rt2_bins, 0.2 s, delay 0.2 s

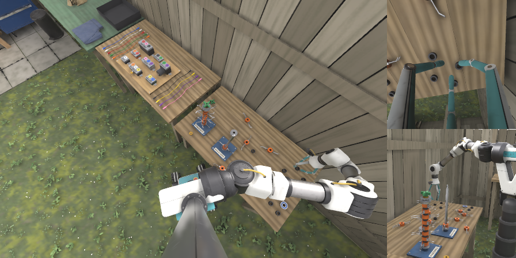R -36 -789 78, -5 5 -100, -30 -95 -3, 44, tips 0 -28 200, 24 14 200, -24 14 200. Base. Camera 42 -28 1163, 35 -9 -93, -27 -96 -1

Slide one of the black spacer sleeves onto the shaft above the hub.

0 128 127 127 128 128 128 191 128 128 128 128 128 128 128 128 128 128 128 128
